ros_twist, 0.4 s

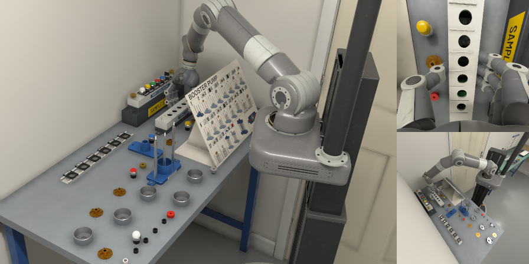R 496 -477 913, 9 17 -98, 94 -33 3, 52, tips 0 -39 176, 30 37 178, 0 37 178, -30 37 178. Base. Camera 139 1292 1903, 13 -84 -53, -98 -19 6

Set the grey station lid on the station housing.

twist: {linear: {x: -0.004, y: 0.002, z: -0.008}, angular: {x: 0.00, y: 0.00, z: 0.00}}
gripper: {position: 0.037}
thumb: {thumb_x: 0.000, thumb_y: 0.000, thumb_z: 0.000}
index: {index_x: 0.000, index_y: 0.000, index_z: 0.000}
middle: {middle_x: 0.000, middle_y: 0.000, middle_z: 0.000}
ring: {ring_x: 0.000, ring_y: 0.000, ring_z: 0.000}
cmd_vel: {linear: {x: 0.000, y: 0.000}, angular: {z: 0.000}}
